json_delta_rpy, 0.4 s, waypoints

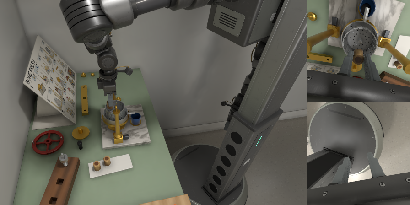R 83 -172 523, 3 24 -97, 47 -86 -19, 40. L 268 523 927, 0 1 -100, -91 40 1, 25. Base. Camera -405 830 1572, 58 -47 -66, -59 -81 6

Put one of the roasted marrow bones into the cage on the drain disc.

{"right": {"position": {"x": 0.9, "y": 0.6, "z": -0.5}}, "left": {"position": {"x": 0.1, "y": 0.0, "z": -36.6}, "rotation": {"roll": 0.1, "pitch": -0.1, "yaw": 0.0}, "grip": 0.00}}
